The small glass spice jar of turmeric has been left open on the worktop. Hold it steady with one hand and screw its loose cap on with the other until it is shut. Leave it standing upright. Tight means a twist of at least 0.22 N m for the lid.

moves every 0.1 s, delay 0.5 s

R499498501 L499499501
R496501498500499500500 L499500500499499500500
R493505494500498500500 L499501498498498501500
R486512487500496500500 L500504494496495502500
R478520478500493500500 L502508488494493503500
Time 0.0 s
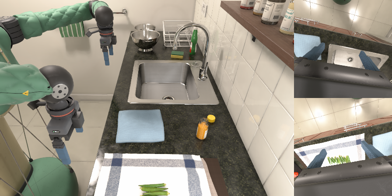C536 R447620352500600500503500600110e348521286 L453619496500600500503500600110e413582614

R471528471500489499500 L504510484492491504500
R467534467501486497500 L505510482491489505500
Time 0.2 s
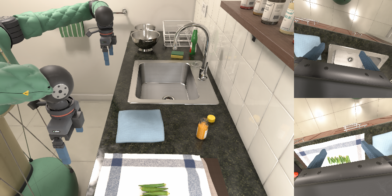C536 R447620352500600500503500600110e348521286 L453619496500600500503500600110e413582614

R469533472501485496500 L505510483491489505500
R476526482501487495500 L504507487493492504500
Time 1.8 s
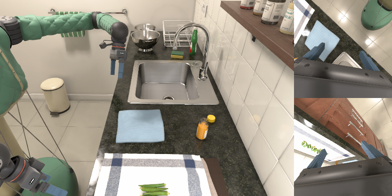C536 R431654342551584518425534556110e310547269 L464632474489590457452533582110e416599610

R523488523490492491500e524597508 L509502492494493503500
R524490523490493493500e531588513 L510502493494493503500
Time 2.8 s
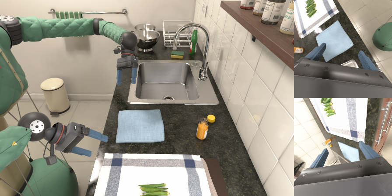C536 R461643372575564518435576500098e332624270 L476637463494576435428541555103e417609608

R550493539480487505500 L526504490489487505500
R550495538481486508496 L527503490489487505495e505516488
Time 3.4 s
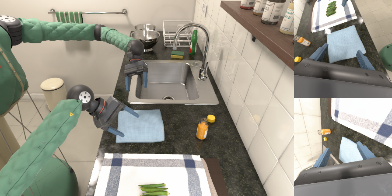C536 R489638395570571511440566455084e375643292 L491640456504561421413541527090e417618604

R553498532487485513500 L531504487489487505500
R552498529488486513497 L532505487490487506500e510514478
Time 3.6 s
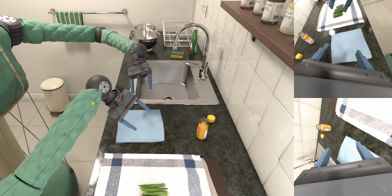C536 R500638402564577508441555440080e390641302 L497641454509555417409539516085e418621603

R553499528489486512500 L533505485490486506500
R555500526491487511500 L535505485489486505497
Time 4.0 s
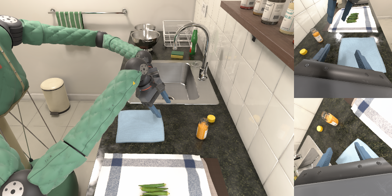C536 R523637417548588500450527418071e416631323 L510643449521542412405532493079e419627598

R554514521497490504500 L533506486491487505500
R549518517498492502500 L529506489491488504500e511510472
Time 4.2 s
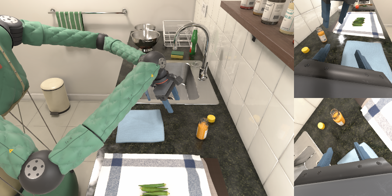C536 R535637423539592497457515411068e426625335 L517645447527537411405526482079e421630594

R545522514500493500500 L526506491492489504500e510509474
R537526510500495498500 L522506492493491503500e509510475
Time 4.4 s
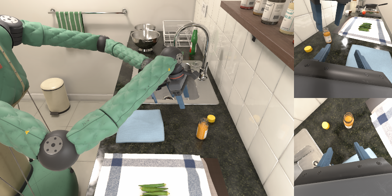C536 R544638428533594495463507407068e435618348 L523646444533532411406522473076e423632590

R528531505500497498500 L518504493494492503500e508510476
R517530501500498498500 L512502493496494502500e506509479
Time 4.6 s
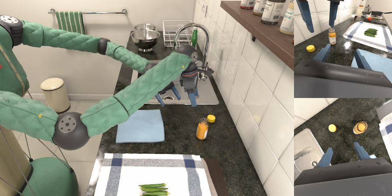C536 R559640434527596493473501404068e441613362 L533648441541526413409514461076e425635585

R505524498 L507499495498496501500e504509483
R499515496 Le502510487
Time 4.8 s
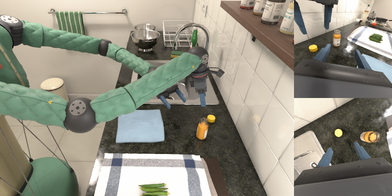C536 R570644439525597494479499402068e444609376 L539650439548522415412508453076e427635581

R497504497501500499500
hold
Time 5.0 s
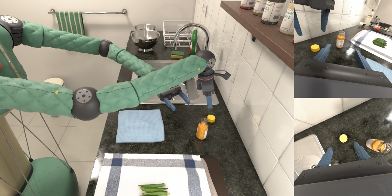C536 R578650441526596495483499401068e446606388 L544652437552519417415503448076e429635577

hold
R498504496500500500496
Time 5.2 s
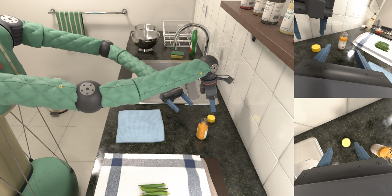C536 R581656442526596495484499401068e447605397 L547653437555517418417500445076e430635575

R498510493500500501492
R497517493
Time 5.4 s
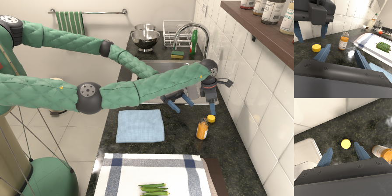C536 R581659441527596495484499401068e447607397 L548653436555517418417500444076e431634574

R496521494501500501500
R495521497
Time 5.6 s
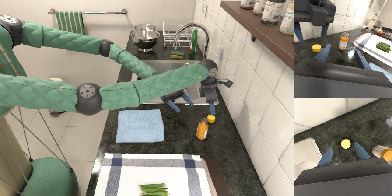C536 R581659441527596495485500401068e447607397 L548653436555517419417500444076e431634574

R495516498
R494509498
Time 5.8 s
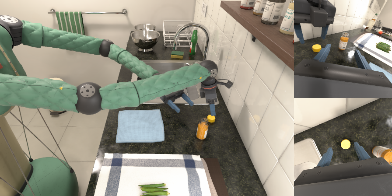C536 R582660441527596495485499401067e447607397 L548653437555517419417500444076e431634574

R494504498500501500497
R494501498500500500497
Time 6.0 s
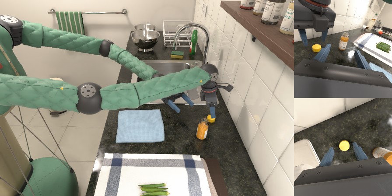C536 R582665439526596495485499401060e446608399 L548653436555517418417500444076e431634574

hold
R493497498
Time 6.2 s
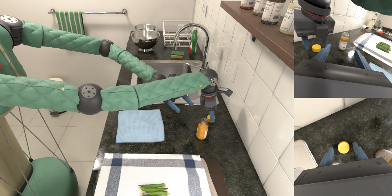C536 R582670439525597496485500401060e446610400 L548653436555517418417500444076e431634574

R494496499501500499460
R494497498501501499460
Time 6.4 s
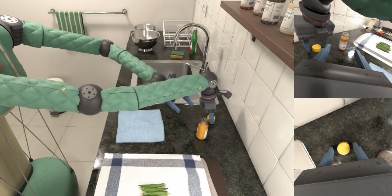C536 R582672439525597496484499401060e446611401 L548653436555517418417500444076e431634574

R494497498500500500462
hold
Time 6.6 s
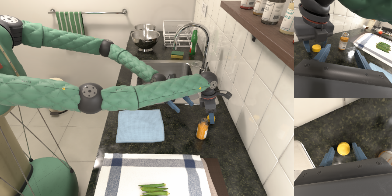C536 R582673439525597495485499401057e446611403 L548653436555517418417500444076e431634574

hold
hold
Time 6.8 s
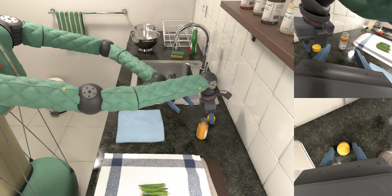C536 R582672439525597495485499401047e446612402 L548653436555517418417500444076e431634574

R494493498 L499501491500500500497
R494488498 L502505484500500500495
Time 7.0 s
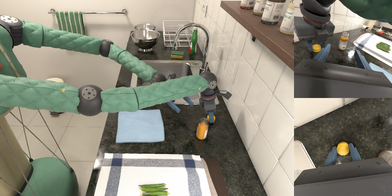C536 R582672439526597496484500401038e446612401 L548653436555517418417500444076e431634574

R494480497 L507509475
R493473496 L513510471
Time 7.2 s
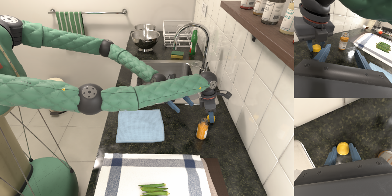C536 R582672439525597495485499401038e446612402 L548653436555517418417500444076e431634574

R493469495 L515510466500499500497
R493468495 L517507467501499499495
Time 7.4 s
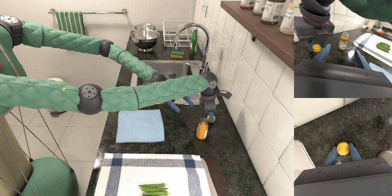C536 R582672439525597495485499401038e446612402 L548653436555517418417500444076e431634574

R492469494 L517505469
R491469493501499500500 L517504471
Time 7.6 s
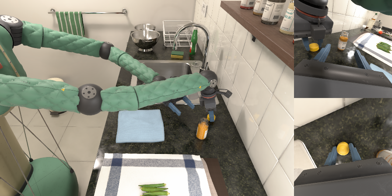C536 R582670439525597495485499401038e446611401 L549655433555517418417500444071e431637571

R490472489501498500500 L515502475
R488474487500497500500 L511502479
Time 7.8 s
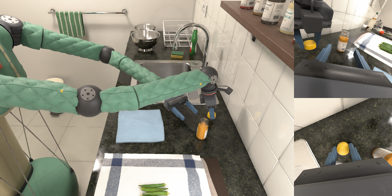C536 R581664438525597495485499401038e446610397 L553658426555517418417499444068e433640564

R486478484500496500500e500494487 L507500486500499500500e502507465
R483480483500496500500 L504498492500499500484e501505473
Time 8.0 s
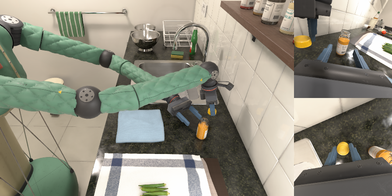C536 R580658437526597495485499401038e446609394 L557660419555517418417500444066e434644555

R482484480500496500500 L501496497e500505480
R480489479500496501500 L499497500500500500460e498507483
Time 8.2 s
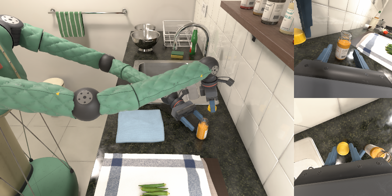C536 R579652435526597496486500401038e446608390 L561661413555517418417500444066e435646545

R480495478501496501500 L498497501500500500460e498507484
R480498478501497500500 L498497501500500500490
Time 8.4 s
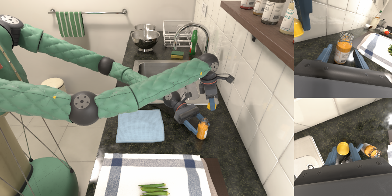C536 R577648433526597496487500401038e446607384 L563662410555517418417500444066e436648538

R480501478500498500500 L498497501500500500490
R481502480500498501500 L498496501500500500490
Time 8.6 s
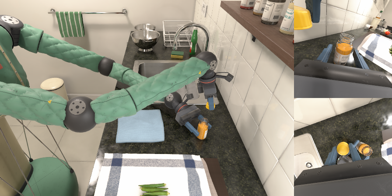C536 R573644429526596497491499400038e445607376 L565663408555517419417500444060e437648535

R484503483 L495495501
R487503486 L491494501
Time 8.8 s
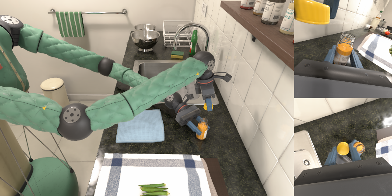C536 R569642424526596498494499400038e443608368 L565663408555517418417500444042e437648535

R490502492 L487495502
R493500495 L485496502
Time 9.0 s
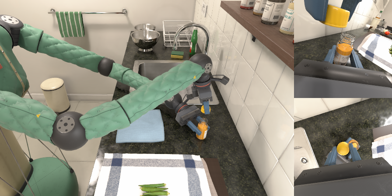C536 R565642419527596499496500400038e441610361 L565663408555517418417500444042e436648534

R496499499 L488498501
L493499501
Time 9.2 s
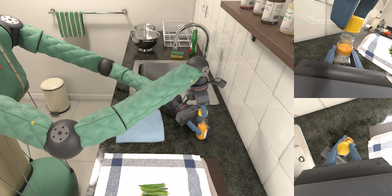C536 R561643415526597499497500400038e438612355 L565663407555517418417500444042e436648534

L496500501
hold
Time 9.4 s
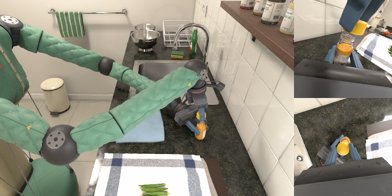C536 R559644412526597499497500400038e436614351 L563662407555517418417500444042e437647536

hold
R499498501
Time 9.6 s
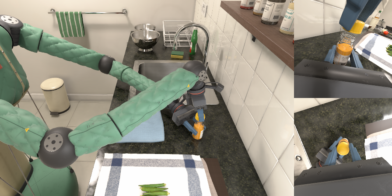C536 R558644411526597499497500400038e436615349 L560663408555517418417500444042e436646539

hold
R498496502
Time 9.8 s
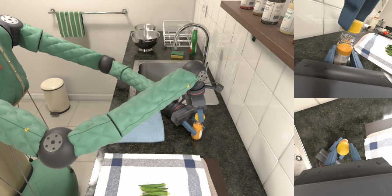C536 R558644411526597499497500400038e435615348 L559663408555516418417500444042e436646540

hold
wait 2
R498500501
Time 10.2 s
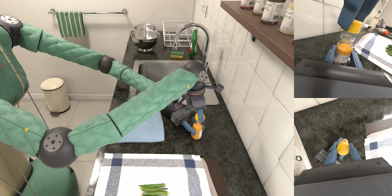C536 R558644411526597499497500400038e435615349 L559663408555516418417500444042e436646540

R498503501
R499505501
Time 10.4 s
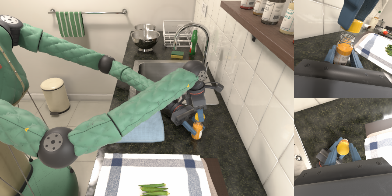C536 R558644411526597499497500400038e435615349 L559663408555517418417500444042e436646540

R499505501
R499505501
R499504500
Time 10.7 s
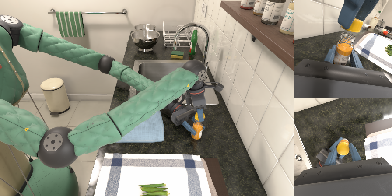C536 R558644411526597499497500400038e435615349 L559663408555516418417500444042e436646540

R499503501
R499501501
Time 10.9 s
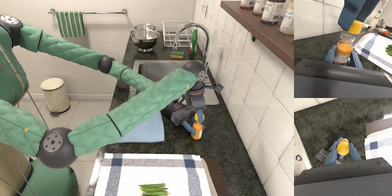C536 R558645411526597499497500400038e435615348 L559663408555516418417500444042e436646540

R499500501
hold
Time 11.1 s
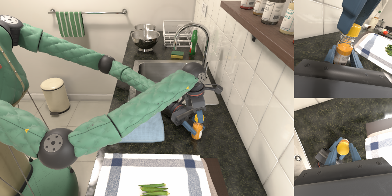C536 R558646411525597499497500400038e435616348 L559663408555517418417500444042e436646540

hold
hold
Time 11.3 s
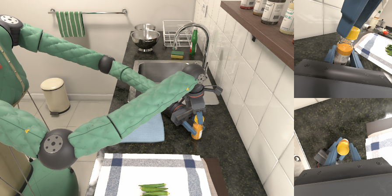C536 R558648411525597499497500400038e435617348 L559663408555517418417500444042e436646540

R499502501500501499504
R499506501500504499500
